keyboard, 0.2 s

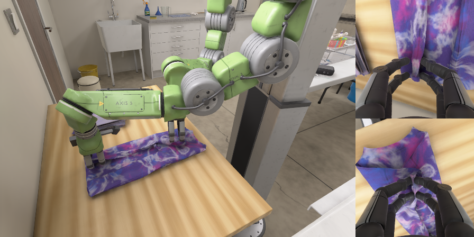R -1 478 562, 3 97 -22, 12 -22 -97, 0, tips 18 -10 144, 18 6 142, -18 8 143, -18 -8 143. L -274 489 472, -13 96 25, 40 28 -87, 21, tips 19 19 147, 18 -18 147, -18 -19 147, -18 19 147. Base. Camera 518, 1 57 82, 100 -1 0

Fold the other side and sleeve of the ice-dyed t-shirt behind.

L> s1 z4 thumb 0 1 0 index 0 -1 0
